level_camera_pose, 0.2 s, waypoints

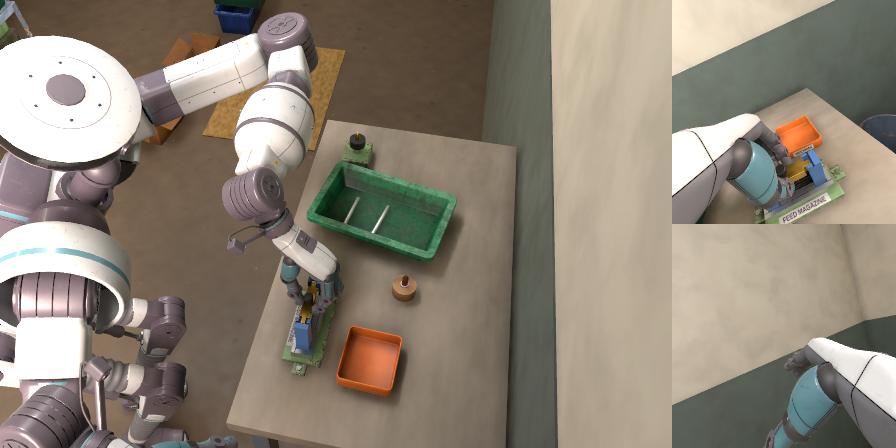R -118 794 221, 83 53 17, 40 -35 -85, 119, tips 21 -14 152, 30 130 154, 6 130 155. L -51 1011 631, -7 99 -15, -97 -3 23, 16, tips 21 -41 153, 33 -77 154, 9 -77 154. Base. Camera 1122, 0 78 63, 100 0 0
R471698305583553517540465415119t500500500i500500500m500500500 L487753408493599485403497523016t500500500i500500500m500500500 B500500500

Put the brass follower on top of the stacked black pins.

R470698305 L487753408493599485403497523001t501491498i500505499m500505499
